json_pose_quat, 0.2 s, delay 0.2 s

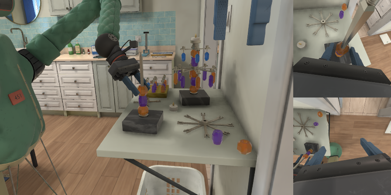R 731 -448 326, 0 0 -100, 0 -100 0, 110. L 593 -96 136, 53 -48 -70, -67 -74 0, 50. Base. Camera 552 -799 345, 8 94 -32, 99 -9 -4
{"right": {"position": [0.731, -0.448, 0.326], "rotation": [0.001, -1.000, 0.000, 0.001], "gripper": 0.110}, "left": {"position": [0.593, -0.096, 0.136], "rotation": [0.140, 0.858, -0.334, 0.364], "gripper": 0.050}, "base": [0.000, 0.000, 0.000]}

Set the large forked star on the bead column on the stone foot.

{"right": {"position": [0.730, -0.447, 0.326], "rotation": [0.000, -1.000, 0.000, 0.000]}, "left": {"position": [0.560, -0.061, 0.178], "rotation": [0.141, 0.861, -0.334, 0.358]}}
